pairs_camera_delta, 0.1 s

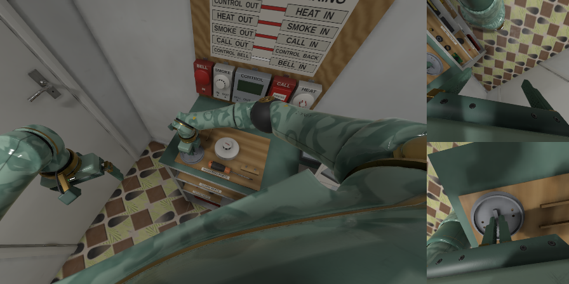R -100 45 739, 1 54 84, 32 -80 51, 7. L -341 125 469, 0 54 84, -92 32 -21, 110. Base. Camera 1512, 0 -54 -84

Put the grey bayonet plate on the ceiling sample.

R: position x=+0 y=-2 z=-2 rotation rx=+0.0 ry=-0.1 rz=+0.0 grip=-7 | L: position x=+0 y=+0 z=+0 | base forward=+0 left=+0 turn_left=+0.0
